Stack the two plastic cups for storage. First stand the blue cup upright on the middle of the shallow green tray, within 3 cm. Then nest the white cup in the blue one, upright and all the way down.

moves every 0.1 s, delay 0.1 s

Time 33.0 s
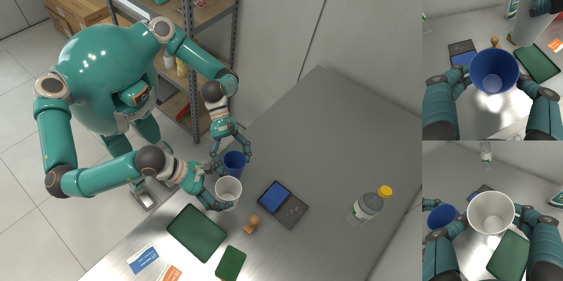C556 R510683331579561495494500400064t500456645i512538647m488537646e398682337 L516700363529563428407500463064t500543645i512461646m488463646e516708465

R470495456500506500500e475495492 L469499456499503500500e481489464
R471496457500506500500e476494493 L470499457499503500500e480487466
R471497457500506500500 L470500456499503500500e477487466
R470499456500505500500 L469503456500503500500e473487466
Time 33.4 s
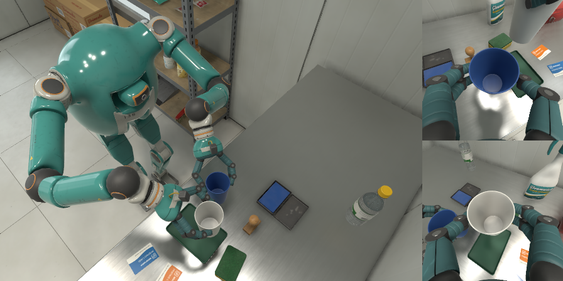C556 R497681311578561488485500401064t500456645i512538647m488537646e388680334 L503700343525563426406500467064t500543645i512461646m488463646e508703449

R471501457500505500500 L470505457e472487469
R474502462500505500500 L474513462499502500500
R479503468499504500500 L480523471499503500500
R485503477 L488525482
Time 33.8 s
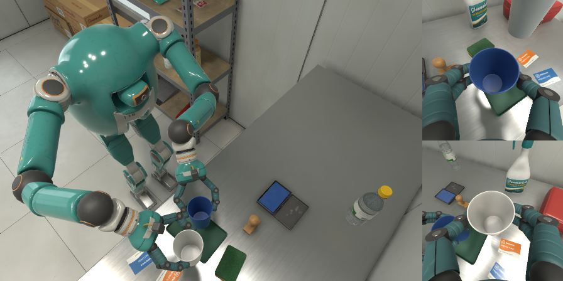C556 R485682293577561483478500403064t500456645i512538647m488537646e380679332 L491704325523563426404500470064t500543645i512461646m488463646e496698436

R490502485 L494523491
R495501493 L498517497
L499511500
L500507500
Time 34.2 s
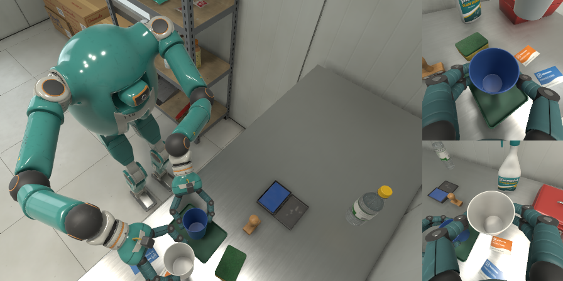C556 R481682287577561481477500403064t500456645i512538647m488537646e378680332 L488713321522563425404500471064t500543645i512461646m488463646e491702434

L501506500
hold
hold
Lt500492500i500506500m500505500
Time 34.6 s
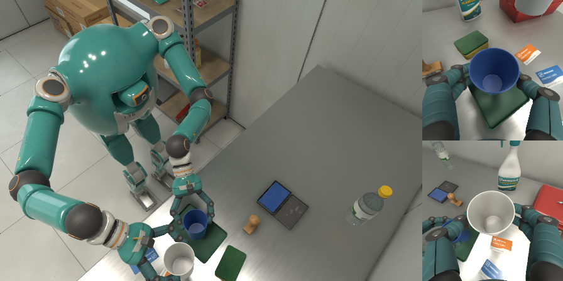C556 R482682287577561481477500403064t500456645i512538647m488537646e378680332 L488714321522562425404500471064t500543645i512461646m488463646e491703434

Lt500497500i500502500m500502500
L500500500t500501500i500499500m500499500
Lt500502500i500498500m500498500
Lt500503500i500497500m500497500
L499499500t500504500i500496500m500496500
L499497500t500511500i500488500m500486500
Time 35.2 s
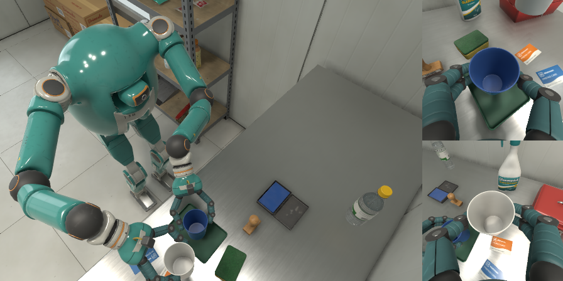C556 R482683287577561481477500403064t500456645i512538647m488537646e378680332 L488714321522563425404500471069t500546645i512459647m488461646e491703434

R500499502 L498495500t500503500i500495500m500493500
R501500510 L498489504t500508500i500490500m500488500
R503501520 L497481510t500504500e507493502
R505501531 L495472516e510490503
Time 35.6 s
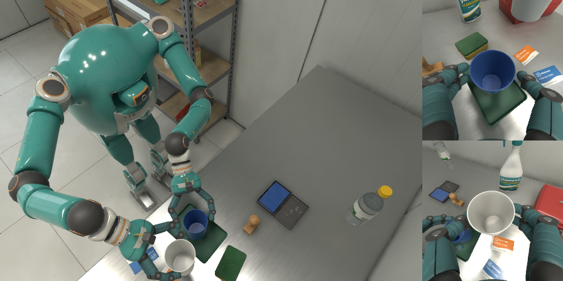C556 R482682290577561481477500403064t500456645i512538647m488537646e377680332 L487711323522563425404500471088t500554646i512449647m488449647e491702434

R506502538 L493467522t500501500
R507503541 L490469532
R507502541 L488474540
R506501536 L488482543
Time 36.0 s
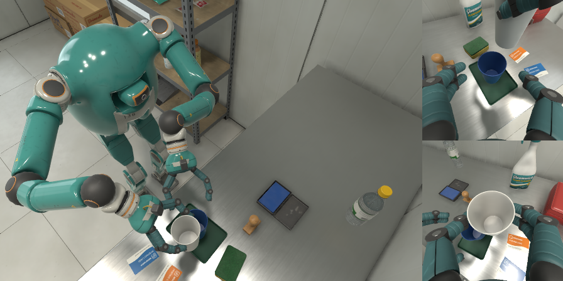C556 R484683307577561481477500403064t500456645i512538647m488537646e374682332 L484698334522562425404500472093t500556646i512445647m488445647e496700437

R505501529 L488488540e512505512
R504501522 L489492533e510503509
R503501515 L493495524
R501501507 L496498513
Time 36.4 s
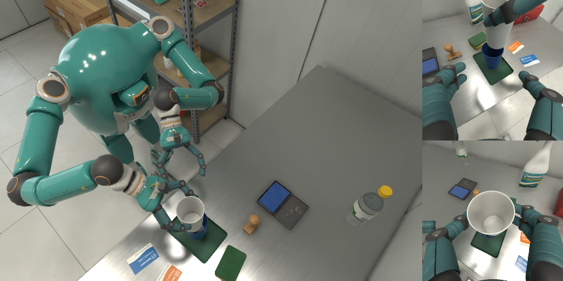C556 R486684319577561481477500403064t500456645i512538647m488537646e375683332 L479692350522562425404500472093t500556646i512445647m488445647e501702442

R500499502
hold
hold
R503507501
R505515503e500504501
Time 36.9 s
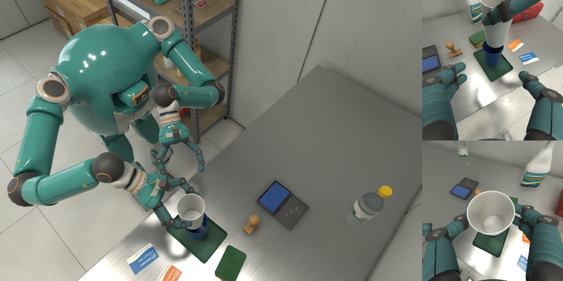C556 R486684320577561482477500403064t500456645i512538647m488537646e375683332 L478692352522562425404500472093t500556646i512445647m488445647e502703442

R503524502
R500527500
R500529500
R500523500
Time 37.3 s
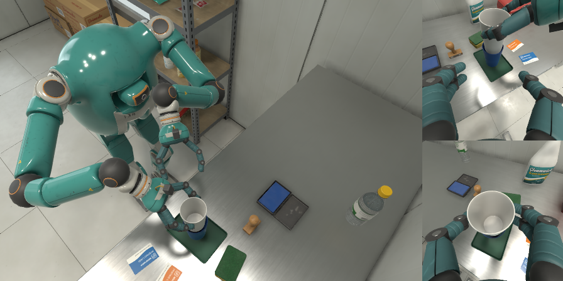C556 R488693321577561482477500403064t500456645i512538647m488537646e374687332 L478692352522562425404500472093t500556646i512445647m488445647e502702442

R500516501
R500510500
R500507500
R500506500
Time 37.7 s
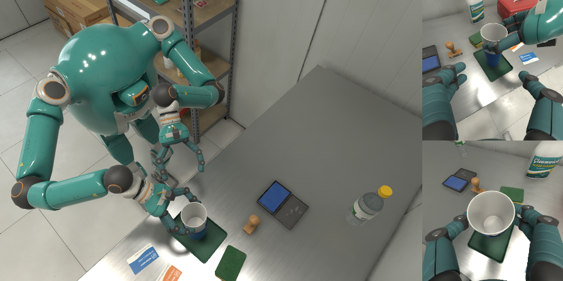C556 R488700321577561482477500403064t500456645i512538647m488537646e372691333 L478692352522562425404500472093t500556646i512445647m488445647e502702442

R500503500
R500501500
hold
hold
R500501500
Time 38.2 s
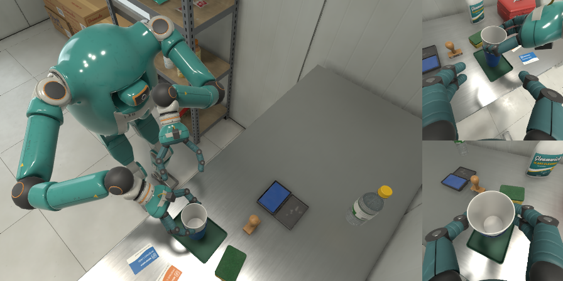C556 R488702321577561482477500403064t500456645i512538647m488537646e372692333 L478692352522562425404500472093t500556646i512445647m488445647e502702442

R500504500
R500506500
R500500500
hold
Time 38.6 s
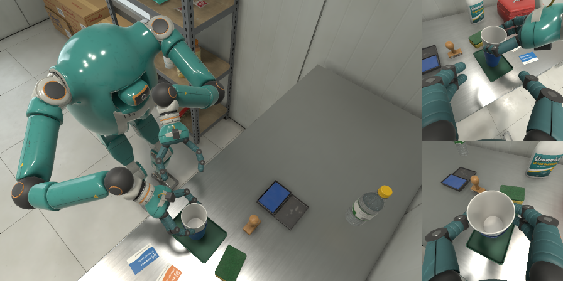C556 R488703321578560482477500403064t500457645i512538647m488537646e372692333 L478692353522562425404500472093t500556646i512445647m488445647e502702442

hold
hold
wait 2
R500499500t500507500i500494500m500494500
Rt500502500i500498500m500498500
